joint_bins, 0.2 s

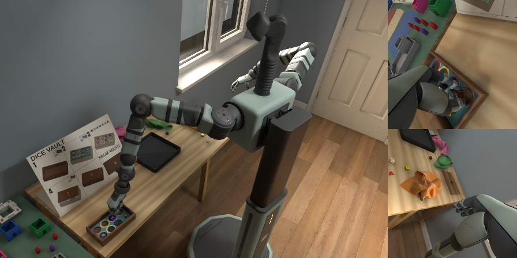R joints 156 67 -10 101 14 -26 -100, 438 -407 213, 0 2 -100, 73 68 2, 81, tips 13 -10 103, 18 89 104, 3 90 105, -11 90 102. L joints 108 40 -30 99 -2 9 48, 277 560 49, 1 -27 -96, 3 -96 27, 10, tips 13 -28 105, 20 -49 105, 5 -51 105, -8 -35 50. Torso joints 826. Base. Camera -529 970 1194, 55 -57 -62, -67 -73 8

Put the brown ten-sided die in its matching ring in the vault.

128 128 128 128 128 128 128 255 128 128 128 128 128 128 128 128 128 128 128 128 125 129 130 126 128 128 128 0 128 128 128 128 128 128 128 128 128 128 128 128 128 128 128 128
